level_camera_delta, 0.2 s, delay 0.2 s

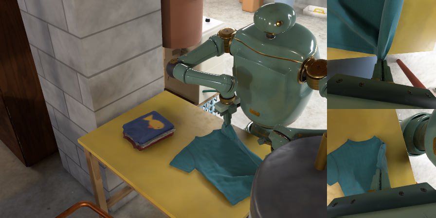R 261 972 1267, 9 99 5, 84 -11 54, 3. L 427 1039 998, 10 99 5, 87 -11 47, 4. Base. Camera 1098, -2 58 82, 100 3 0

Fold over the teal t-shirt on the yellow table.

R483514490504503493497 L496507498503500493496
